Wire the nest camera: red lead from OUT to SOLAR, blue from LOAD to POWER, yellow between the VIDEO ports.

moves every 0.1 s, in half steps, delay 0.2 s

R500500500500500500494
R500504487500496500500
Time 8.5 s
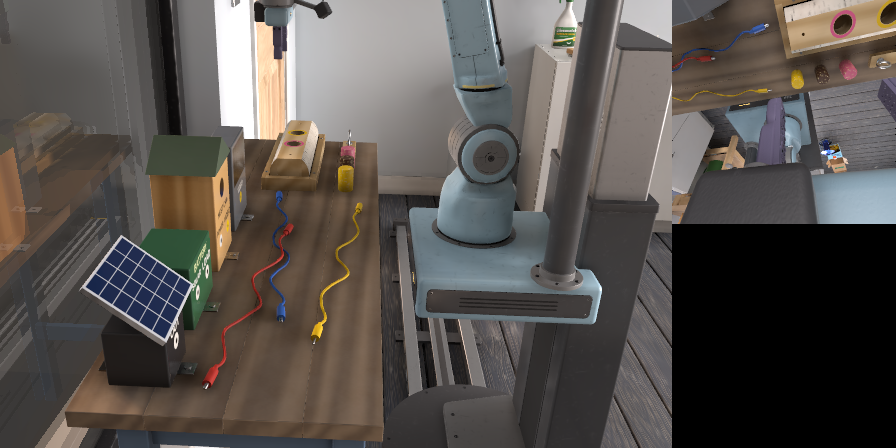C525 R469567590500600500505500600072e546502564

R501512466498492501500
R500522436498486504500
R502532409497478505500
R502540389495472507500
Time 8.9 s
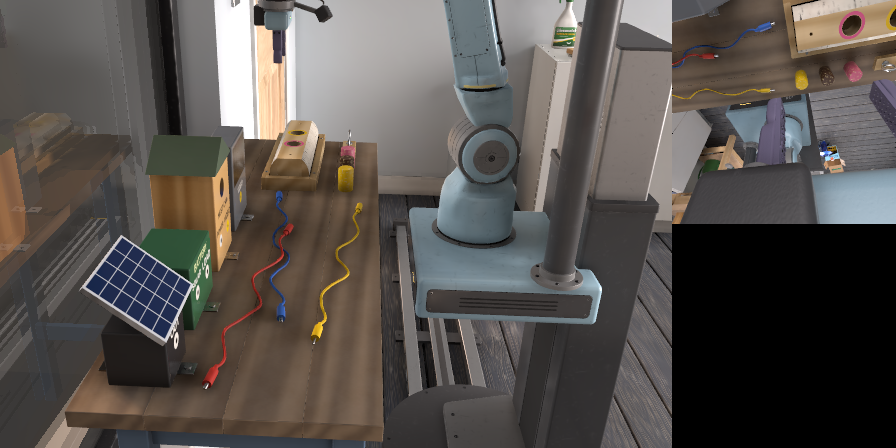C525 R469569585500600499501501600066e546502564

R501542382495470507500
R501542379493470508500
R503542381493472508500
R505542384495472507500
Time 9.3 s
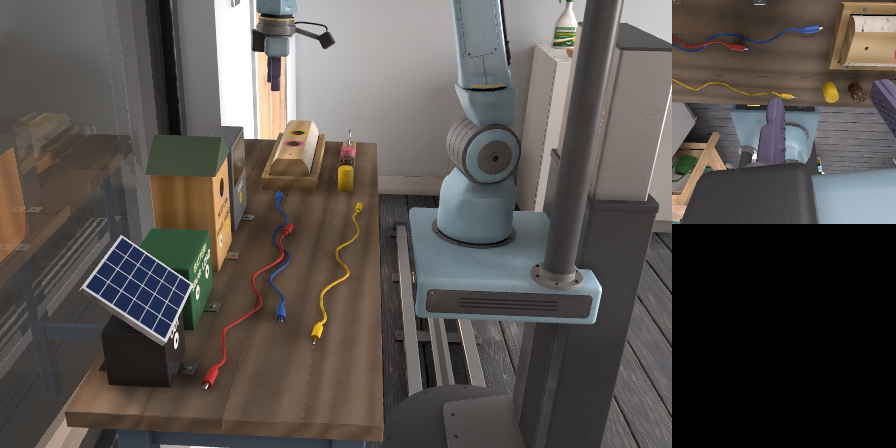C525 R469578561496600495480504598066e550501561

R510542380495470507500
R514540379493470508500
R518540384493472508500
R522542383495472507500
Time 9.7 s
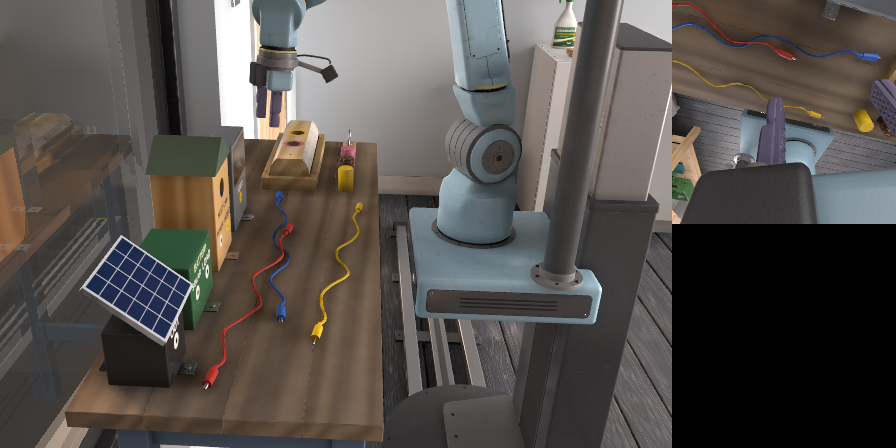C525 R470587535492599490459506591066e548501557

R527542382495472507500
R530540382495472507500
R530538387495472507500
R522540383493472508500
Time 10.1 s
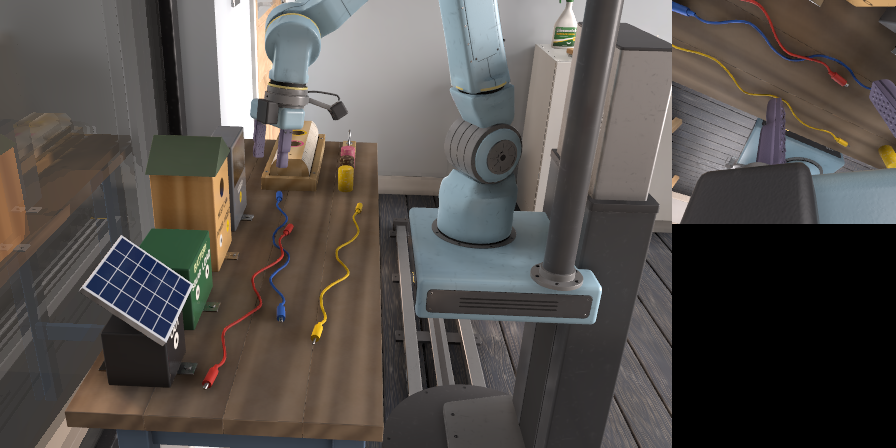C525 R476596509490598484441507580066e544503551

R512542383493472508500
R497542380495470507500
R486540382495470507500
R477540383493472508500e447544430
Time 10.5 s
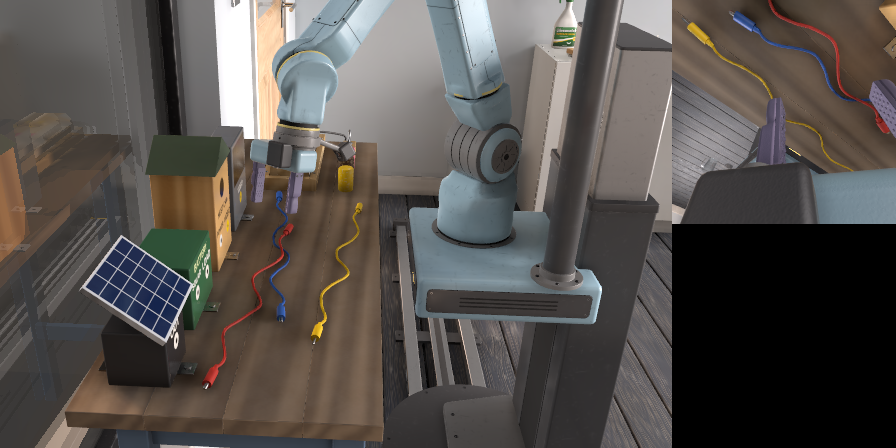C525 R480605484489597478424506565066e537506541

R473542381493472508500
R470542381493470508500
R471542383493470508500
R480540388495474507500
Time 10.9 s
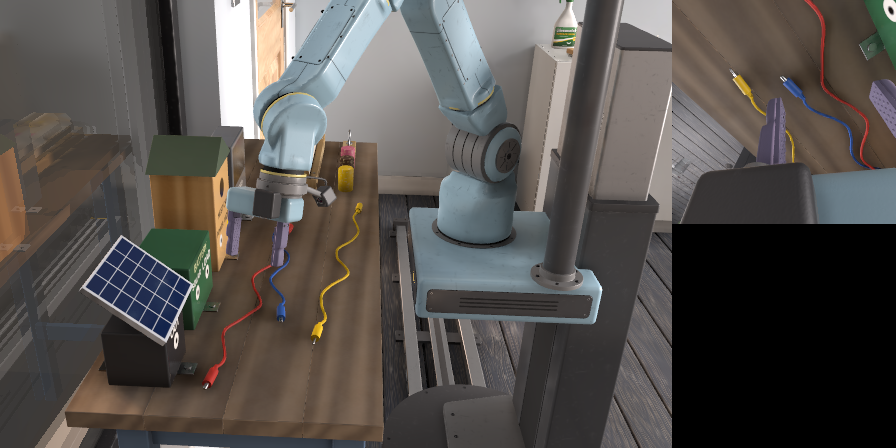C525 R475614458490595472412504547066e526516526

R488538395495476507500
R494532415495480507500
R497522441497486505500
R497512467498492504500
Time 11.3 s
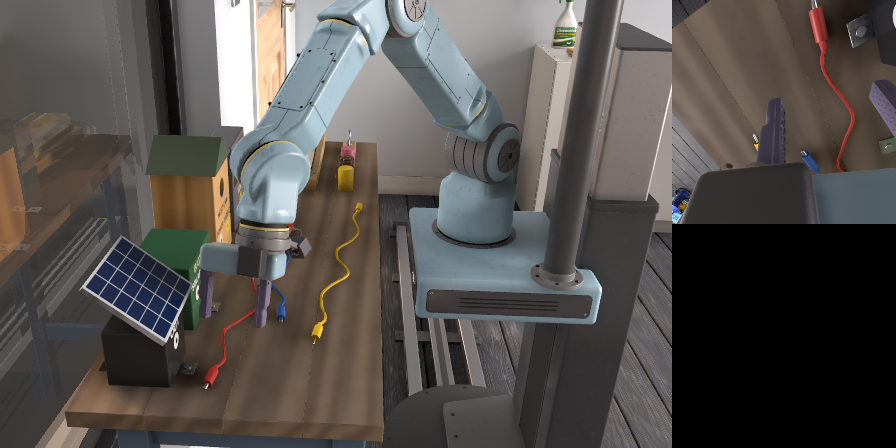C525 R472623435492594467404502528066e516530512

R496504488
hold
hold
hold
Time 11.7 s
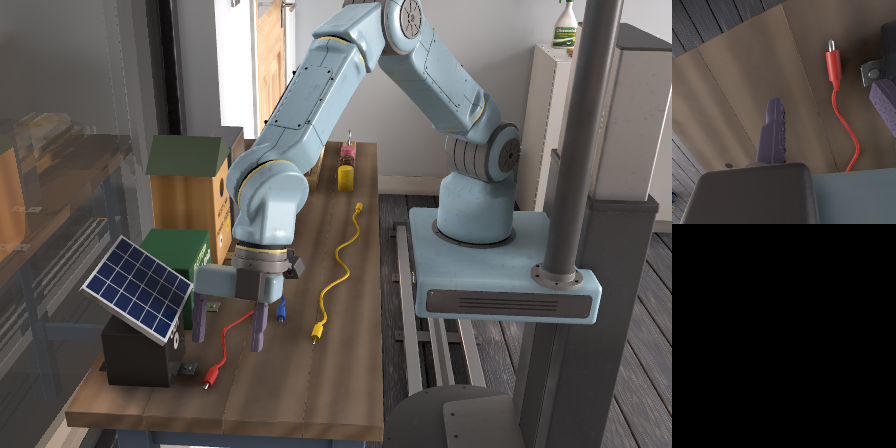C525 R472625428492593465403500523066e514535506

hold
R499512496493496501500
R500526490487492503500
R497538487485492504500
R500540484484494502500
R499536488
